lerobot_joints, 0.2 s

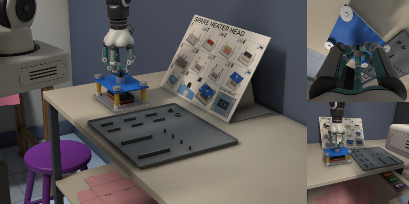R joints -22 40 103 0 37 140, 554 201 119, 1 0 -100, -46 -89 0, 22, tips 0 -18 147, 19 -6 147, 12 16 147, -10 15 146, -16 -5 146. Torso joints 780. Base. Camera -484 -1125 645, 63 69 -36, 74 -67 1
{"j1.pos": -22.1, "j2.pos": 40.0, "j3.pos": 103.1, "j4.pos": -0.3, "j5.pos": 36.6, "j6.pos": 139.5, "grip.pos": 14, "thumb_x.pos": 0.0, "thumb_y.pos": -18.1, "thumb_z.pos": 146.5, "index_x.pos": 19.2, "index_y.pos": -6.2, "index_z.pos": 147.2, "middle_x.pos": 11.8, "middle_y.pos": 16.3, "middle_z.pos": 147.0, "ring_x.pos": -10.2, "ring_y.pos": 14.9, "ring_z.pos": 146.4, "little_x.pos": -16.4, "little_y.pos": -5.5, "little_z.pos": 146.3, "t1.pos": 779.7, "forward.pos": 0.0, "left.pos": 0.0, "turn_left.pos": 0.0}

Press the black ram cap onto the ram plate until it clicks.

{"j1.pos": -22.0, "j2.pos": 41.1, "j3.pos": 103.0, "j4.pos": -0.3, "j5.pos": 35.8, "j6.pos": 139.4, "grip.pos": 4, "thumb_x.pos": 1.0, "thumb_y.pos": 3.9, "thumb_z.pos": 132.5, "index_x.pos": -12.8, "index_y.pos": 6.8, "index_z.pos": 123.1, "middle_x.pos": -5.2, "middle_y.pos": -13.7, "middle_z.pos": 124.0, "ring_x.pos": 6.8, "ring_y.pos": -8.1, "ring_z.pos": 127.4, "little_x.pos": 8.6, "little_y.pos": 2.5, "little_z.pos": 129.3, "t1.pos": 779.4, "forward.pos": 0.0, "left.pos": 0.1, "turn_left.pos": 0.0}
